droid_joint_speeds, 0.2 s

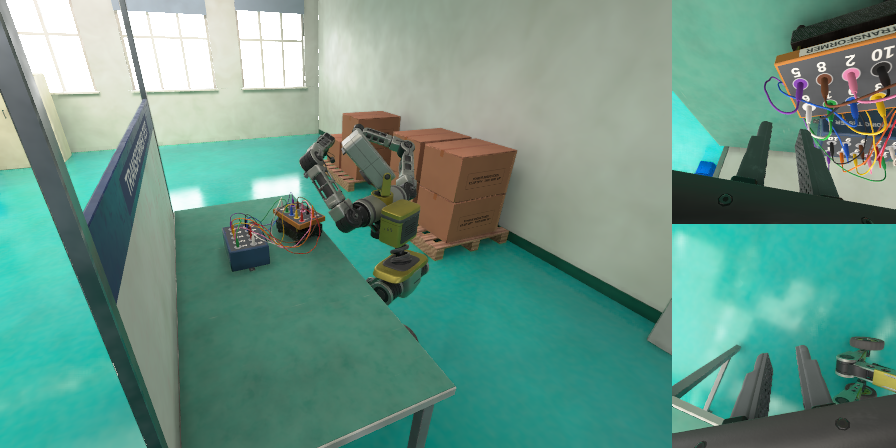R joints 139 47 -117 83 108 -109 -76, 450 -338 262, 5 -20 -98, -97 -26 0, 24. L joints 138 7 -109 77 108 -104 110, 470 79 286, 34 41 -85, -78 62 -1, 24. Torso joints 269. Base. Camera -777 1205 858, 60 -66 -46, -73 -68 2

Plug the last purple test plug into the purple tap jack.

[0.00, 0.00, 0.00, 0.00, 0.00, 0.00, 0.00, 0.78, 0.17, -0.03, 0.25, 0.09, -0.08, 0.11, -0.55, 0.78, 0.002, 0.000, 0.000, 0.00]
